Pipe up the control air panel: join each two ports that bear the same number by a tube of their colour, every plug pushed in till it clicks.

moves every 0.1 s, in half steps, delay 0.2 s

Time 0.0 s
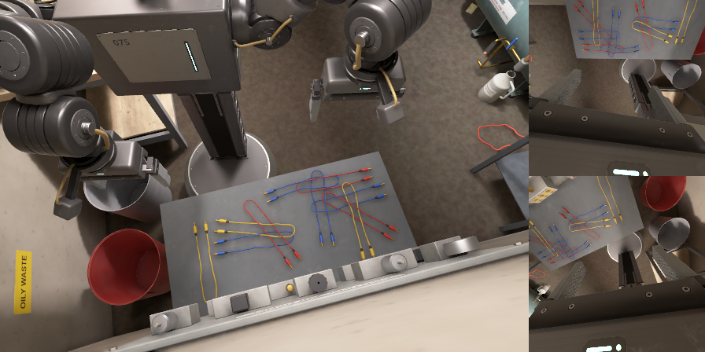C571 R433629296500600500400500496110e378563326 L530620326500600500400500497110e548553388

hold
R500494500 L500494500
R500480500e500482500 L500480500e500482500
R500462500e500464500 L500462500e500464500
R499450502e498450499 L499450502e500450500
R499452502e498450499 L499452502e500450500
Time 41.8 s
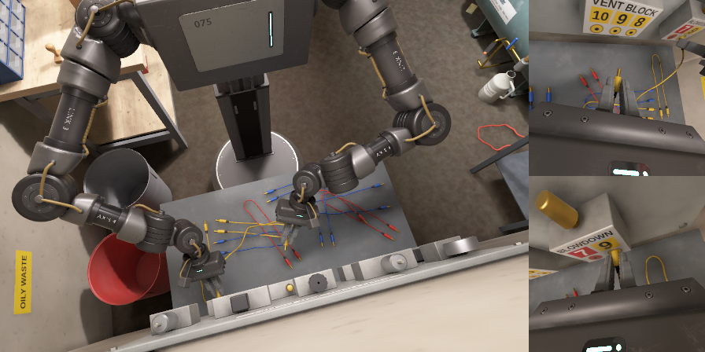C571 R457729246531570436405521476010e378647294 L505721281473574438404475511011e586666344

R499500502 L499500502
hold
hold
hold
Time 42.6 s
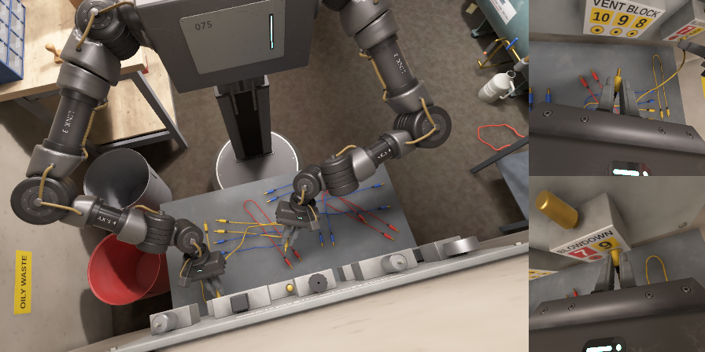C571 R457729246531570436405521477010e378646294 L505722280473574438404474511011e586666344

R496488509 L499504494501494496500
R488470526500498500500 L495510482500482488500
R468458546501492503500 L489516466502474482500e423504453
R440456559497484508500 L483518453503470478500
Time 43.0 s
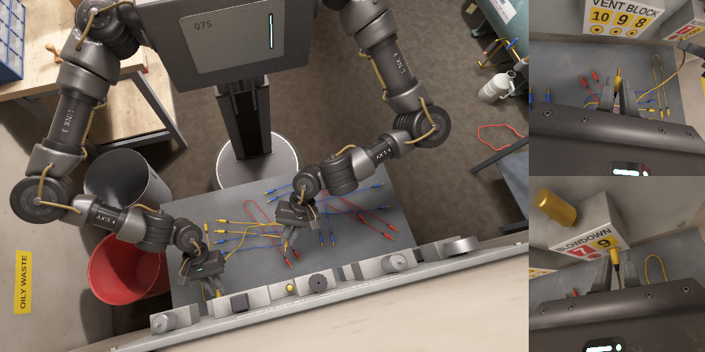C571 R456728247531570436405521477018e377646294 L505722280474574438404475510011e586666344

R417464565497474512506e403460539 L482520455504468476500
R407468566494470513500e392458552 L480522468504468476500
R406470568493466515500e389468568 L483520479501472479500
R409470567487466516500e387476582 L490516482501476484500
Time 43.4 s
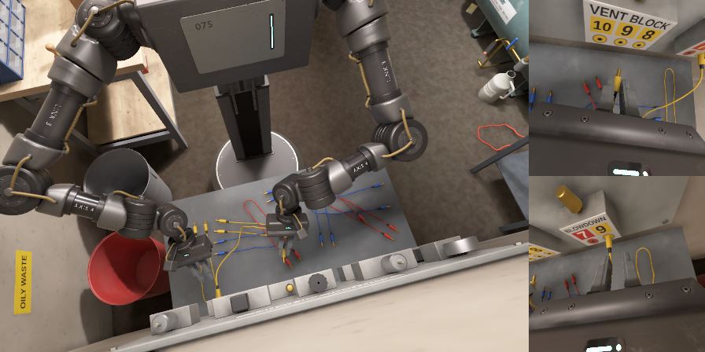C571 R447720257533571438407516468018e364640299 L502726273496577436401488492011e569668335

R409470567483464515500e389482597 L498510482500484488500
R408468564476464515500 L500506488500492493500
R406466563471462512500
R408464562465460510500
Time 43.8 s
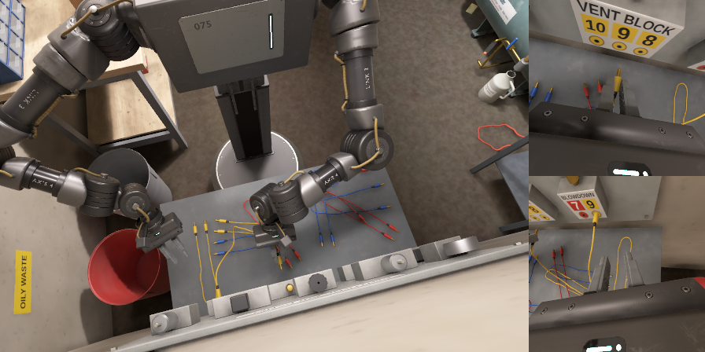C571 R431715268539571441414506450024e343634314 L500729269513577438403498477011e552671332

R408462562463456509500
R408460557466454509500
R407460554472450510540
R403460554481446514540
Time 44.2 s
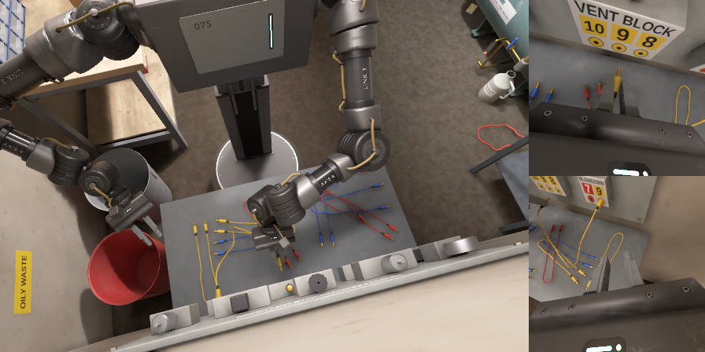C571 R412708282550561439432485428024e325631339 L500729268516577438403500475011e551671332

R407462552491444518540
R406462549497446522540
R417466544502452523540e494478568
R431472534501460520540
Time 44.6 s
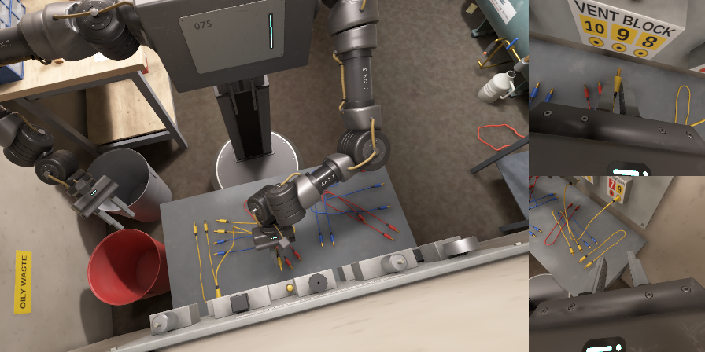C571 R396701291563557448457470415034e316621365 L500729268516577438403500475011e551671332

R453482522500472514540
R476490511500484507500
hold
R501500498
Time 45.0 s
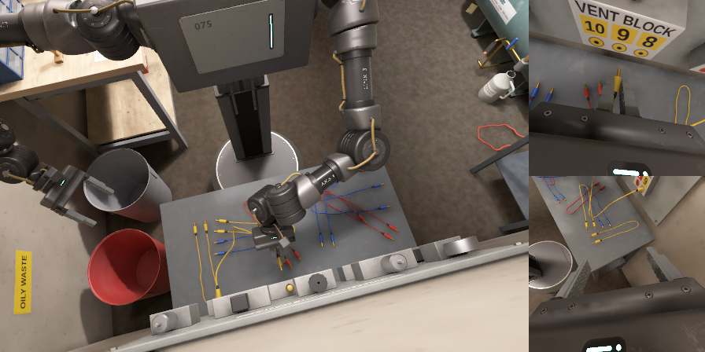C571 R380695300568567468490465407099e315617375 L500729268516577438403500475011e551671332

hold
L503498499
L512488489
L521480475
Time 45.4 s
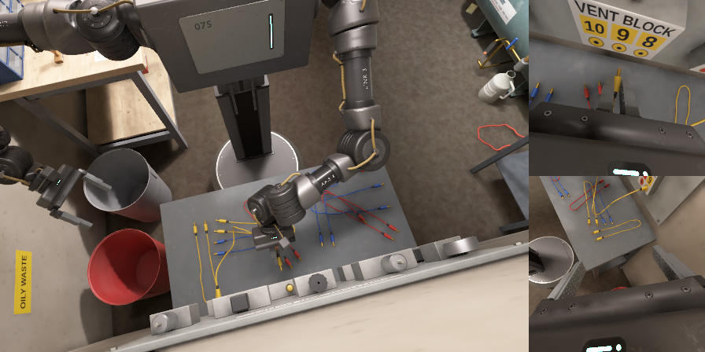C571 R379694300568567470493465406110e315617375 L500729268516577438403500475011e551671332

L522484469e514472485
L514492471
L507498478
L504500483500502500500
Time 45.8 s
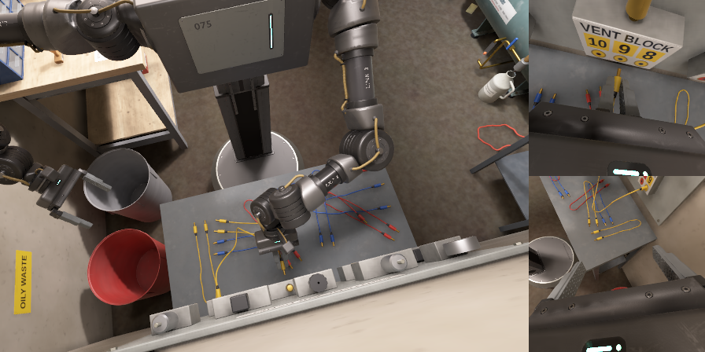C571 R379694300568567470493466406110e315617375 L503727264516577438403500475011e553668331

L504500486
L507500485498500499500
L510500478
L510502473496498499500
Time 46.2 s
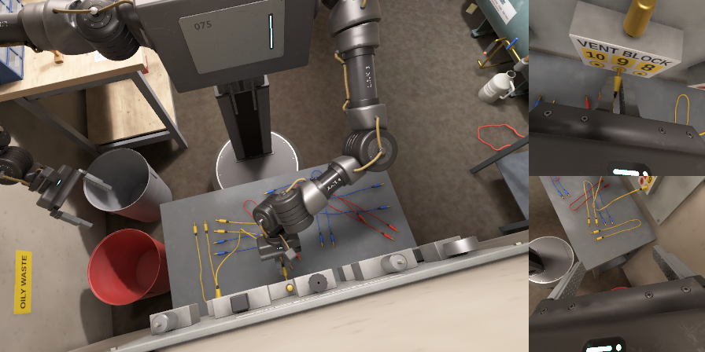C571 R379694300568567470493466406110e315617375 L504727261516577438403500476011e553666329

L514502471
L515504469496498499500
L518504464494498498500
L518506464
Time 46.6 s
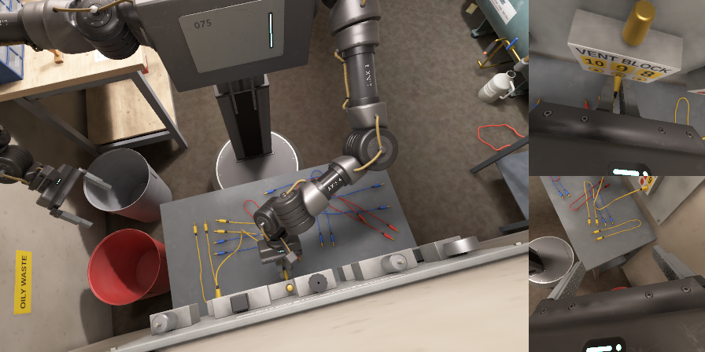C571 R379694301568567470493465406110e315617375 L504727259516576437403500476011e553664328

R503502492502500501500 L520506465
R504504491 L521506464494496498500
hold
hold
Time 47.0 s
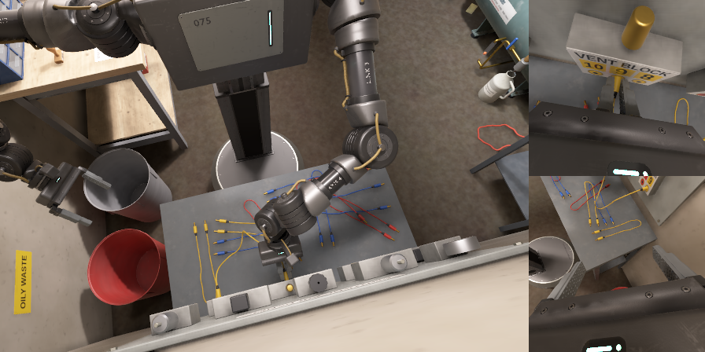C571 R379694302568567470493465407110e315617375 L505727258516576437403500476011e553664328

L520506465
L518506469
L513504480497498498500
L505500492498498499500
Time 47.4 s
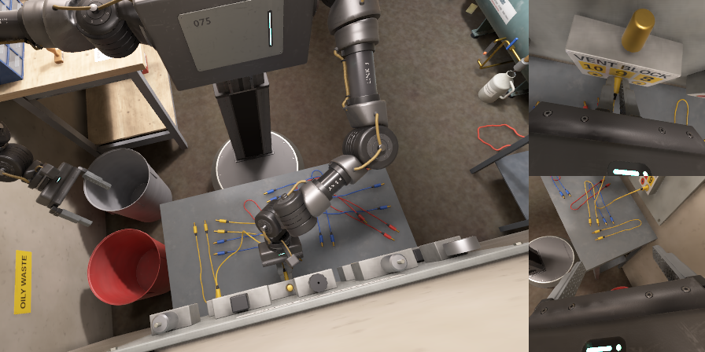C571 R379694302568567470493465406110e315617375 L505727257516576437403500476011e553664328

L503500499500500500500e500498500
L498498506
L498498506
L498498506
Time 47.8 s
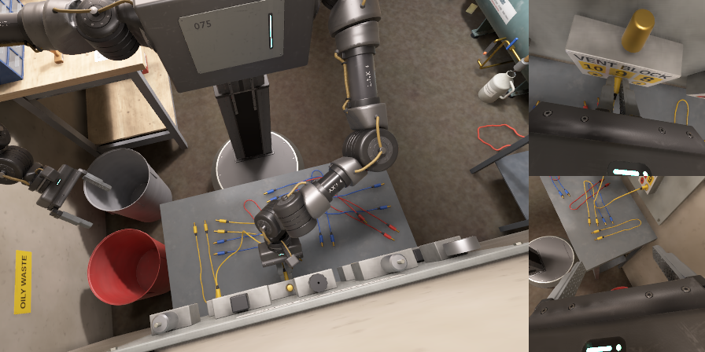C571 R379695300567568471493466406110e315617375 L505727257516576438403500475011e553664328

hold
hold
hold
L498498506501500498510
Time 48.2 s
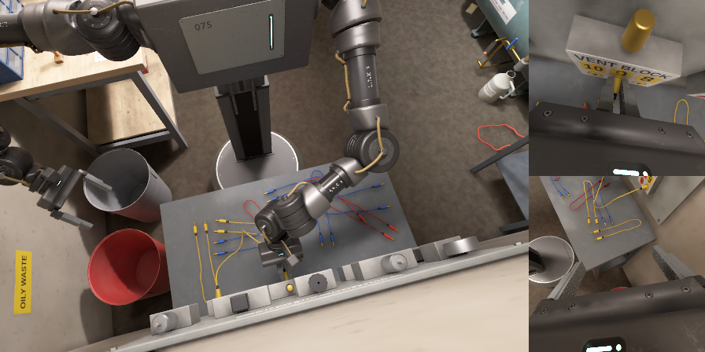C571 R379694300567568471493466406110e315617375 L505727257516576437403500476011e554664328

L497498508501500498508
hold
hold
R507512497498498499500 L501490510502502501500
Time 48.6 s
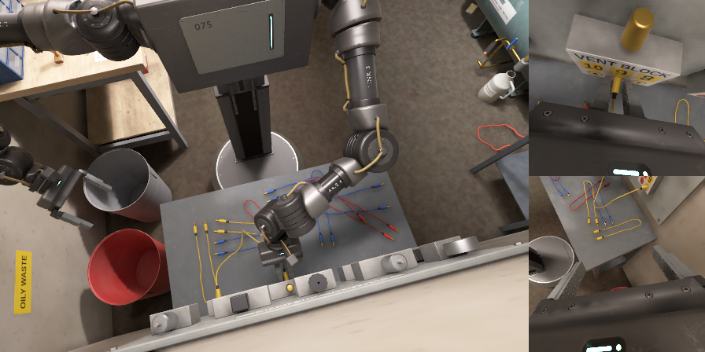C571 R379694300567568471493466406110e315617375 L505727257516576437403501476020e553664328

R518536490497494498500 L498470529
R530562486495490497500 L513460549499514497500
R541582484495486497500 L540466564498534489500
R549592487497478498460 L569480574496552483506
